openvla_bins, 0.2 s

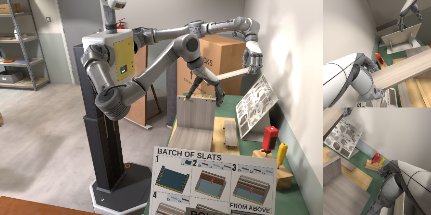R 173 -39 947, -14 84 52, 97 22 -9, 104, tips 9 -10 133, 24 112 135, 6 112 135, -11 113 131. L 449 -197 1205, -13 90 42, -19 -44 88, 53, tips 13 -16 134, 25 -85 135, 6 -86 135, -11 -86 131. Base. Camera 1509, -3 -89 -45

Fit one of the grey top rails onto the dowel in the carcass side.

128 128 128 128 128 128 255 128 128 128 128 128 128 128 128 128 128 128 128 128 128 128 128 128 128 94 128 128 128 128 128 128 128 128 128 128 128 128 106 141 106
